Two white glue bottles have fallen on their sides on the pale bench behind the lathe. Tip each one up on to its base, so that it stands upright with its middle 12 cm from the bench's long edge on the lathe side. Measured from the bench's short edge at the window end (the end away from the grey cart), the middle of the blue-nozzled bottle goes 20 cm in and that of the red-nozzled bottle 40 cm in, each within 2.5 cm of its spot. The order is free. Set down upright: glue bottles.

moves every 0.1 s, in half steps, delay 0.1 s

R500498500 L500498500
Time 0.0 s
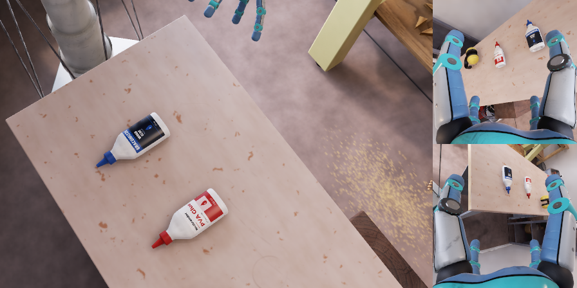C570 R355724381583555495500492400126t500427623i572500623m500572623r428500623e280740430 L505724398452557433420503560126t500573623i573500623m500427623r427500623e533751477

L497508489501498499500
R500498503 L491522471504494496500
L487536451508490494500
L484548437511488491500
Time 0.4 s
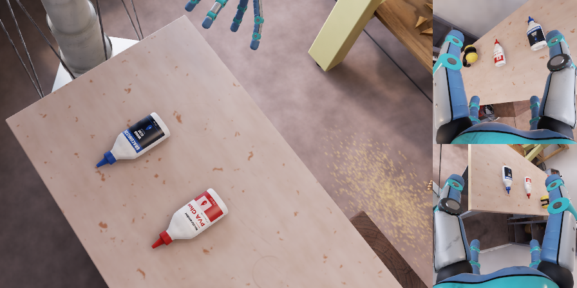C570 R355724381583555495500492400126t500427623i572500623m500572623r428500623e280740430 L504728393455560433418504558126t500573623i573500623m500427623r427500623e534751476

L484556432512486489500
L482556430511484488500
L481556429511482488500
L479556427511480491500
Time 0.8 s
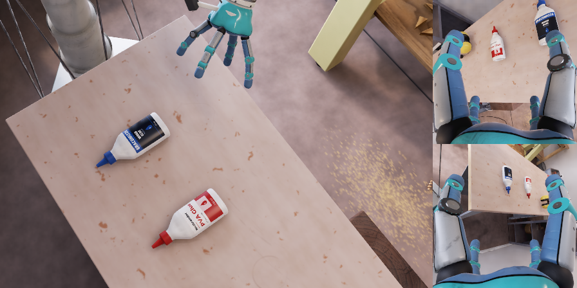C570 R355724381583555495500492400126t500427623i572500623m500572623r428500623e280740430 L500741377468569435413506549126t500573623i573500623m500427623r427500623e536748469

L479556427509478490500
L478556429509478490500
L478556429511478488500
L476556428511476485500e477504409
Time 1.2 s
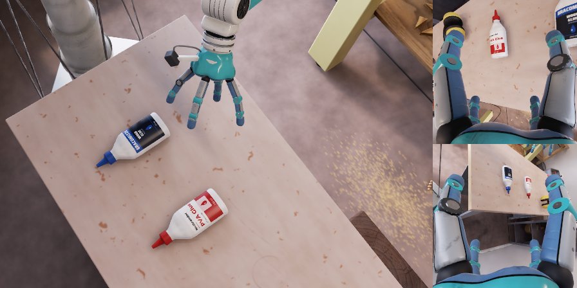C570 R355724381583555495500492400126t500427623i572500623m500572623r428500623e280740430 L496755361484576437407510535126t500573623i573500623m500427623r427500623e537743454

L472556426510476482500e462516402
L471554428509478481500e452520403
L469552429509480478500e443522408
L471548434509480478500
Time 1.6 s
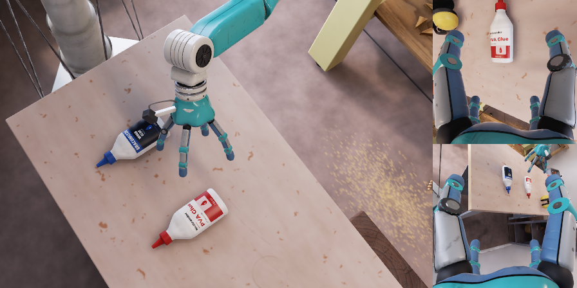C570 R355724381583555495500492400126t500427623i572500623m500572623r428500623e280740430 L490768344506582442404521519126t500573623i573500623m500427623r427500623e529746433

L473542441509482481500
L476536452506486484500
L484522470504492490500
L495506490501496496500
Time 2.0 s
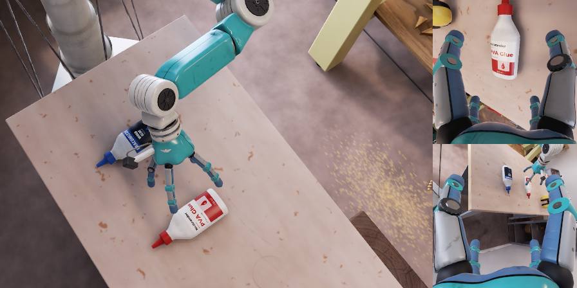C570 R355724381583555495500492400126t500427623i572500623m500572623r428500623e280740430 L485777332524583450406533509126t500573623i573500623m500427623r427500623e516749417

hold
L500496503
hold
hold
hold
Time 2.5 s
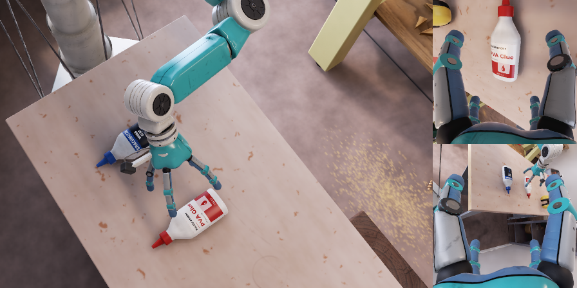C570 R355724381583555495500492400126t500427623i572500623m500572623r428500623e280740430 L485778331526583450406534508126t500573623i573500623m500427623r427500623e514749415

L502496504
hold
hold
L500498500
L504502493507500501500
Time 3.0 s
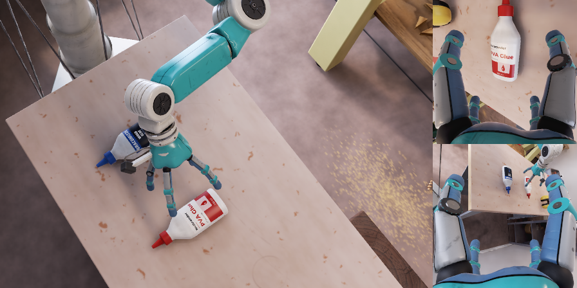C570 R355724381583555495500492400126t500427623i572500623m500572623r428500623e280740430 L485778332526583450406534508126t500573623i573500623m500427623r427500623e514749415

L509510487514500505500
L513518479522498509500
L516524474525498511500
L517530472525498511500
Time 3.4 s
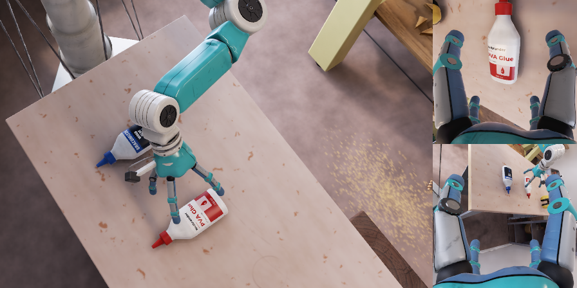C570 R355724381583555495500492400126t500427623i572500623m500572623r428500623e280740430 L487780329523588459405529510126t500573623i573500623m500427623r427500623e511748411

L517536472525498509500
L517540475520498507500
L515540481515498508500
L511534488507500504500
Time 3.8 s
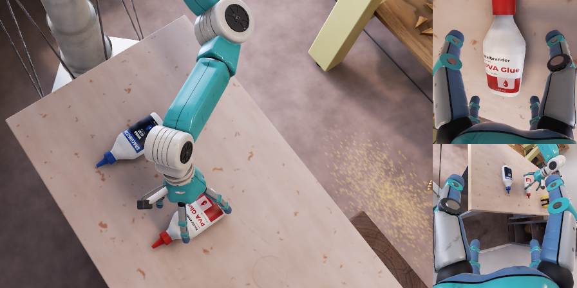C570 R355724381583555495500492400126t500427623i572500623m500572623r428500623e280740430 L490789323516596476403520513126t500573623i573500623m500427623r427500623e504745404

L507526493503500500500
L503512497
L500500500500500500500
hold
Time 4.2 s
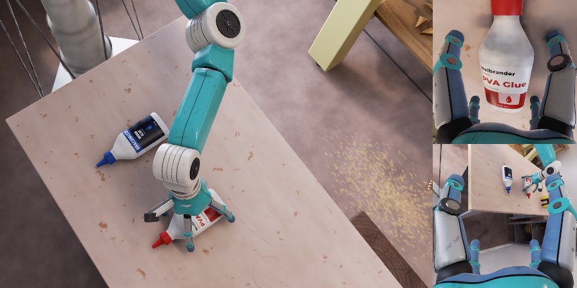C570 R355724381583555495500492400126t500427623i572500623m500572623r428500623e280740430 L491796321515597481402517514126t500573623i573500623m500427623r427500623e500745402

hold
Lt500492500i491500500m500509500r509500500
Lt500488500i488500500m500512500r512500500
Lt500489500i489500500m500511500r511500500
Lt500491499i490500499m500510499r510500499
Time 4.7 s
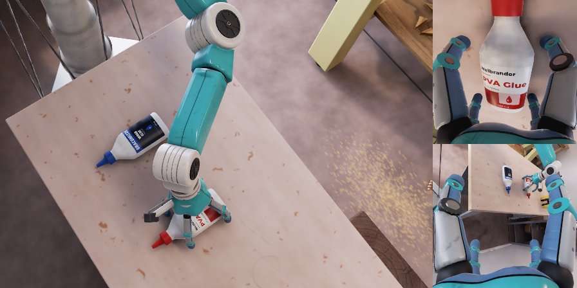C570 R355724381583555495500492400126t500427623i572500623m500572623r428500623e280740430 L491796321514597480402517514113t500563623i563500624m500437624r437500624e500745402

Lt500494500i489500500m500511500r511500500
L501498501t500495500i489500500m500511500r511500500
Lt500495500i488500500m500512500r499500500
Lt500494500i498500500m500499500
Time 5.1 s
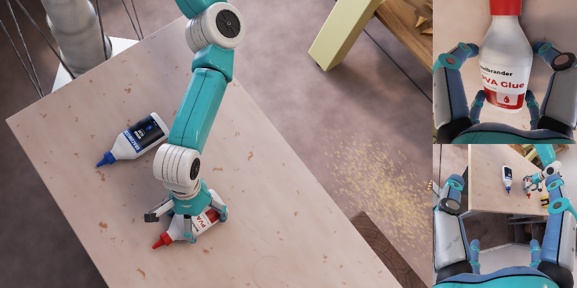C570 R355724381583555495500492400126t500427623i572500623m500572623r428500623e280740430 L492796321514597480402517514094t500555623i552500623m500447623r447500623e500745402

Lt500499500m500501500r502500500
Lt500493501i485500499m500516499r521500499
Lt500482499i468500494m500534494r535500495
Lt500473496i458500488m500543488r543500490
Li461500489m500541489
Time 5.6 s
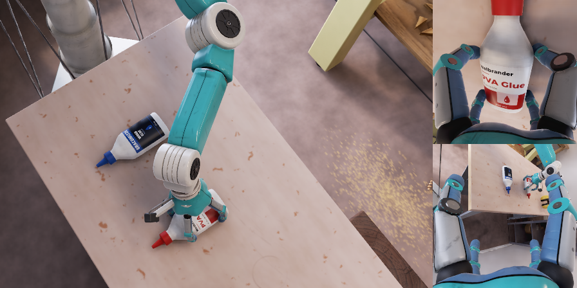C570 R355724381583555495500492400126t500427623i572500623m500572623r428500623e280740430 L492796321514597480402517514090t500553624i548500623m500450623r448500623e500745402

hold
hold
L505488507496500507500t500474497e509512511
L510478509492500515500r541500490e525512523
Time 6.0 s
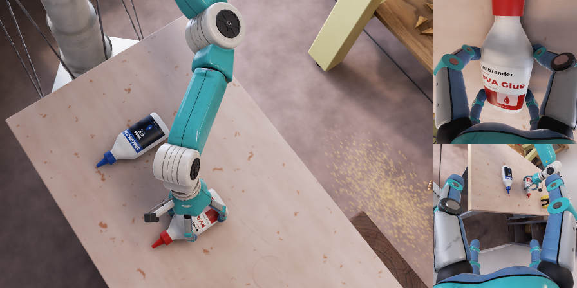C570 R355724381583555495500492400126t500427623i572500623m500572623r428500623e280740430 L492795321514597480402517514088t500552623i547500623m500451623r449500623e500745402

L518466510487500521500
L521458513483500525500
L522456517480498528500
L524458519479498529500
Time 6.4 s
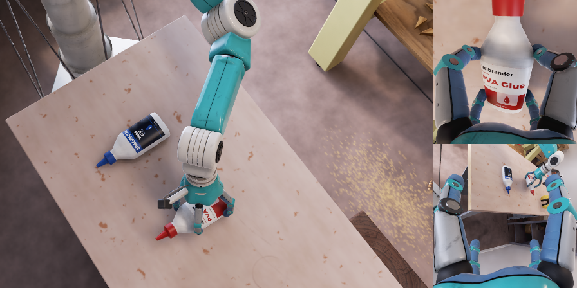C570 R355724381583555495500492400126t500427623i572500623m500572623r428500623e280740430 L495789323498595470401502513088t500552623i547500623m500451623r449500623e508747408

L524462519479500529500
L524466521479500529500
L522470523477498528500
L522472523477498528500
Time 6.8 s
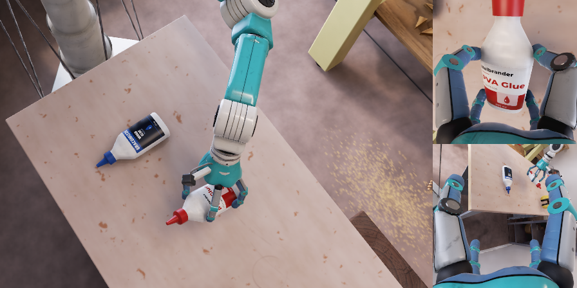C570 R355724381583555495500492400126t500427623i572500623m500572623r428500623e280740430 L500781326477586454403481513088t500552623i547500623m500451623r449500623e518750420

L523476526477498528500
L523480526479498529500e509532553
L521484527479498529500
L520488529477496528500
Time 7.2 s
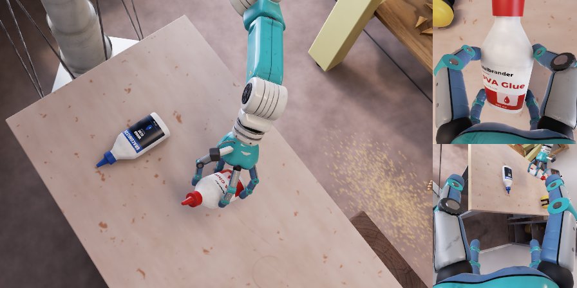C570 R355724381583555495500492400126t500427623i572500623m500572623r428500623e280740430 L504777331461570441409463517088t500552623i547500623m500451623r449500623e523755432

L520492531477496525500
L519496533479496527500
L519498533477496528500
L517502532476494527500
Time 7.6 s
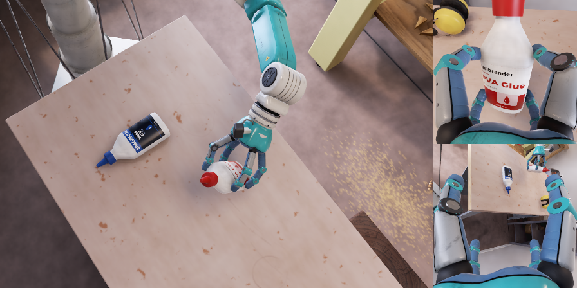C570 R355724381583555495500492400126t500427623i572500623m500572623r428500623e280740430 L508776337450550429417448521088t500552623i547500623m500451623r449500623e522763444

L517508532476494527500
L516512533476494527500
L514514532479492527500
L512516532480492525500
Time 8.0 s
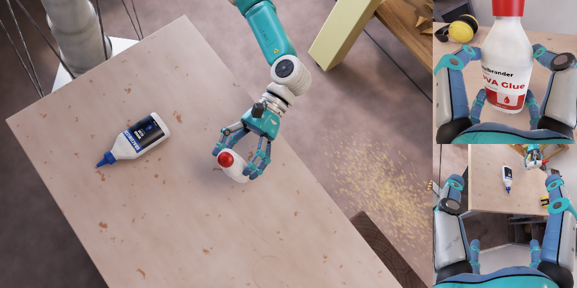C570 R355724381583555495500492400126t500427623i572500623m500572623r428500623e280740430 L512778344446525420428436528088t500552623i547500623m500451623r449500623e515772453

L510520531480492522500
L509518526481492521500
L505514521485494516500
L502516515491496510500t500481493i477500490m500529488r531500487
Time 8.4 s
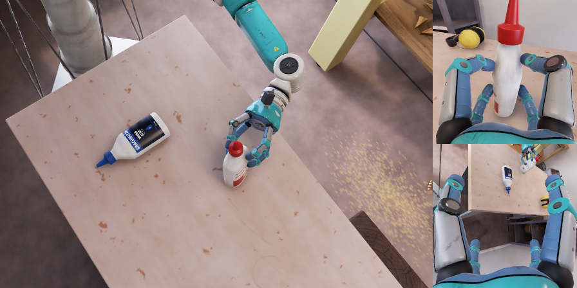C570 R355724381583555495500492400126t500427623i572500623m500572623r428500623e280740430 L515781350449504414438430534042t500531622i519500617m500476619r474500620e506779458

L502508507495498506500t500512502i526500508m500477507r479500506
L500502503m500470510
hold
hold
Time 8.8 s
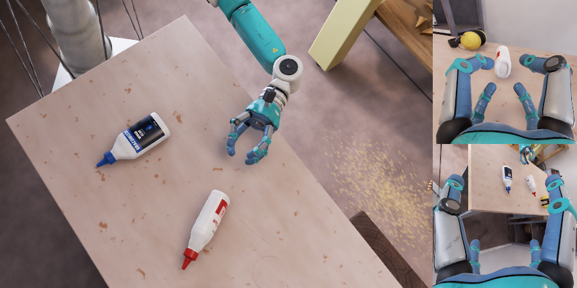C570 R355724381583555495500492400126t500427623i572500623m500572623r428500623e280740430 L515783351450499413440429536057t500538623i533500622m500467622r467500622e502781459

L498488493507500495500t500501500i504500500m500496500r496500500
L496480486516502491500t500508500i509500500m500491500r491500500
L493474481525502487500t500516500i517500500m500483500r483500500
L492470479527502484500t500521500i523500500m500476500r476500500
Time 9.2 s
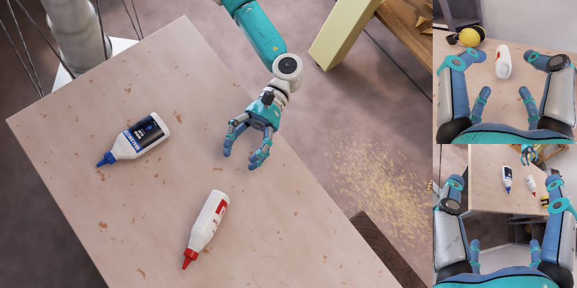C570 R355724381583555495500492400126t500427623i572500623m500572623r428500623e280740430 L514781349449508414437429530075t500545623i544500623m500456623r457500623e506780459

L489468477529502483500t500515500m500482500
L489468477530500481500t500509500
L487470475529500480500t500504500
L486472477529500480500r499500500
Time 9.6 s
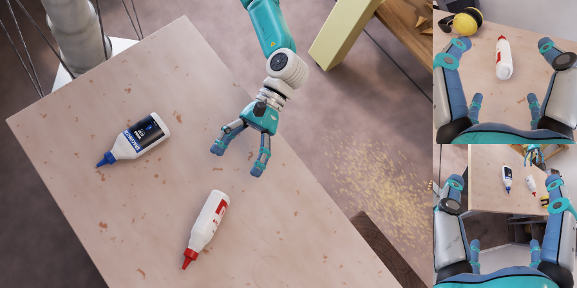C570 R355724381583555495500492400126t500427623i572500623m500572623r428500623e280740430 L512775344452535419427433515114t500563623i564500623m500436623r436500623e518771457

L485474478529498480500
L482476478527496479500
L480480480527496479500
L480482480526496477500
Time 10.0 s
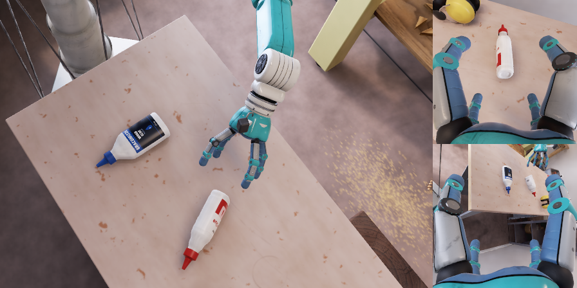C570 R355724381583555495500492400126t500427623i572500623m500572623r428500623e280740430 L508771338461558428417444500116t500565623i564500623m500436623r435500623e527759448

L478484480524494476500
L475488483523492475500
L472492486521492473500
L469496486518492474500
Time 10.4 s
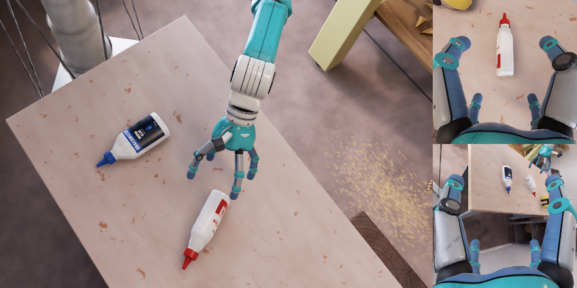C570 R355724381583555495500492400126t500427623i572500623m500572623r428500623e280740430 L504769334477576439408462487116t500565623i564500623m500436623r435500623e529749437

L469498486517492472500
L469500486515492471500
L469504486514490469500
L469506486514490469500
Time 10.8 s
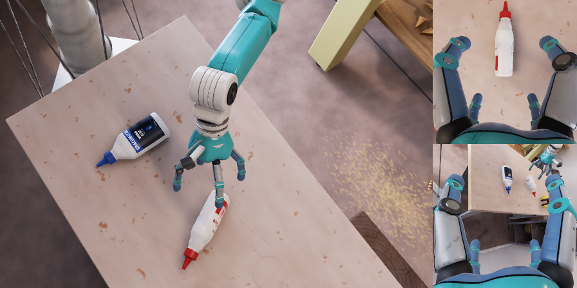C570 R355724381583555495500492400126t500427623i572500623m500572623r428500623e280740430 L497769331499586449404485477116t500565623i564500623m500436623r435500623e525744424

L469508486512492468500
L468512488510492468500
L470512489507492468500
L472512489505494470500
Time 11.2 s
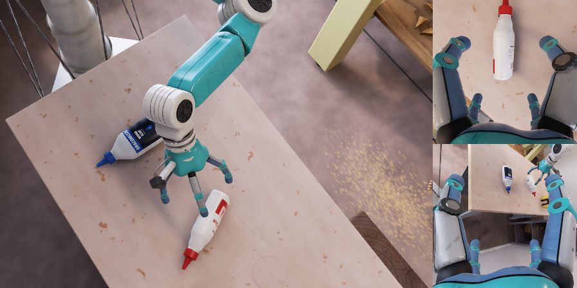C570 R355724381583555495500492400126t500427623i572500623m500572623r428500623e280740430 L491772328524587457405511469116t500565623i564500623m500436623r435500623e517742412

L477512490503494473500e467488465
L483510492502496480500e479482473
L491504498501498490500e489488485
hold
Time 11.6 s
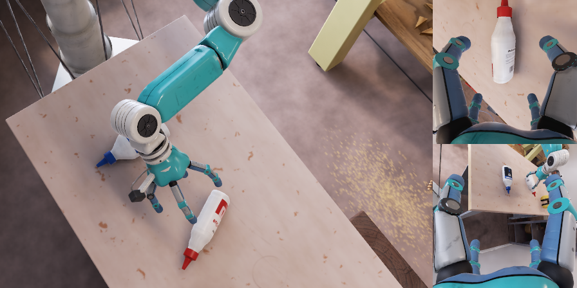C570 R355724381583555495500492400126t500427623i572500623m500572623r428500623e280740430 L487775326541582461410529466116t500565623i564500623m500436623r435500623e509740404

L500496503500500500500
hold
L503500500
L511510494507498504500e498488493
L519520488515494508500e492480485
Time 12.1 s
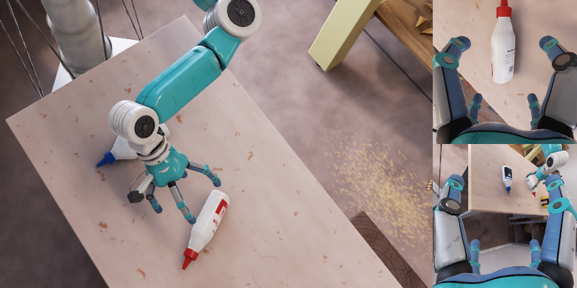C570 R355724381583555495500492400126t500427623i572500623m500572623r428500623e280740430 L487775326541582461410529466116t500565623i564500623m500436623r435500623e509739404

L528532477520492510500
L534546471525492511500
L533550476520494510500
L529548483512496508500
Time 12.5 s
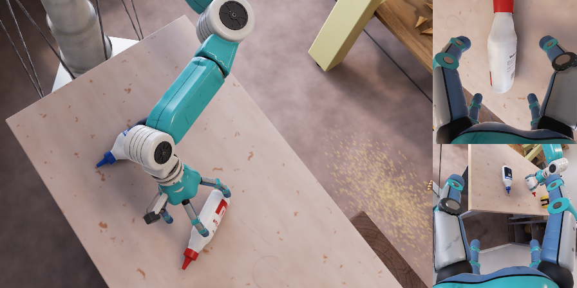C570 R355724381583555495500492400126t500427623i572500623m500572623r428500623e280740430 L493783321537590476410528466116t500565623i564500623m500436623r435500623e504736399

L523542489507498504500
L515530492
L507514498
hold
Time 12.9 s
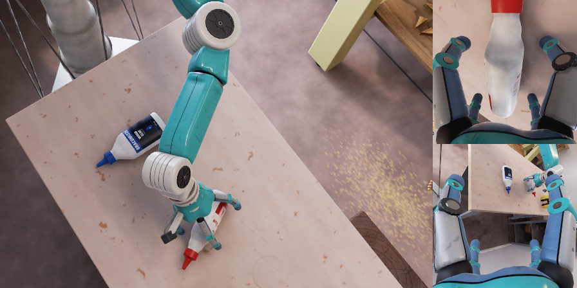C570 R355724381583555495500492400126t500427623i572500623m500572623r428500623e280740430 L498793318534593484410527466116t500565623i564500623m500436623r435500623e498737397

hold
hold
Lt500495500i496500500m500504500r504500500
Lt500487500i488500500m500511500r511500500
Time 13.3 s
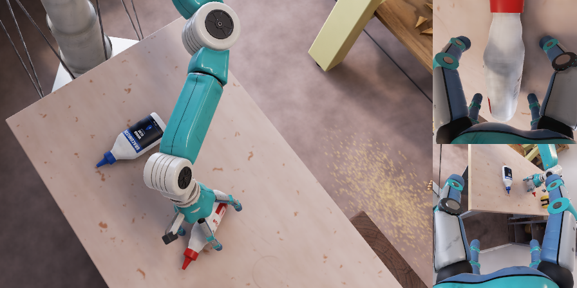C570 R355724381583555495500492400126t500427623i572500623m500572623r428500623e280740430 L498794318534593483410527466116t500565623i564500623m500436623r435500623e498738397

Li488500500m500511500r511500500
Lt500492500i488500500m500511500r511500500
Lt500496500i488500500m500511500r511500500
Lt500497500i488500500m500511500r511500500
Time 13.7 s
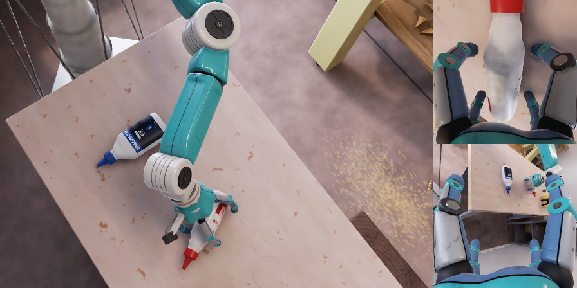C570 R355724381583555495500492400126t500427623i572500623m500572623r428500623e280740430 L498794318534593483410527466092t500552623i552500623m500447623r446500623e498738397

Lt500495500i488500500m500512500r511500500
Lt500493500i488500500m500512500r512500500
Lt500492500i488500500m500512500r512500500
Lt500491500i488500500m500512500r501500500
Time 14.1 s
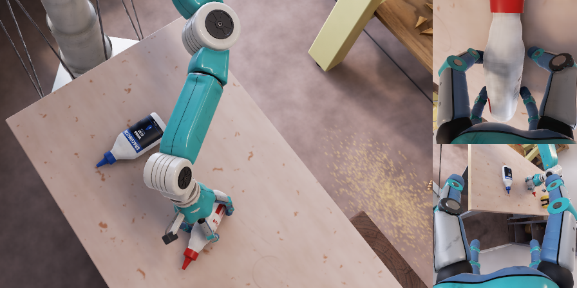C570 R355724381583555495500492400126t500427623i572500623m500572623r428500623e280740430 L498794318534593483410527466073t500547623i538500623m500460623r459500623e498738397

Lt500488500i501500500m500499500r498500500
Lt500496499i493500498m500508498r509500498
Lt500487496i478500491m500523491r526500492
Lt500477492i465500483m500536483r538500484
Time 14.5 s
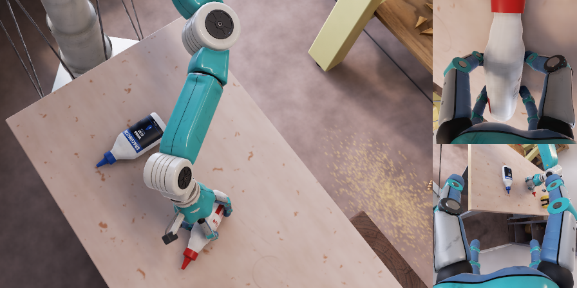C570 R355724381583555495500492400126t500427623i572500623m500572623r428500623e280740430 L498794318534593483410527466063t500540624i534500624m500464624r460500624e498738397

Lt500473491i463500481m500538481r540500482
Lr539500482
Lm500536483
hold
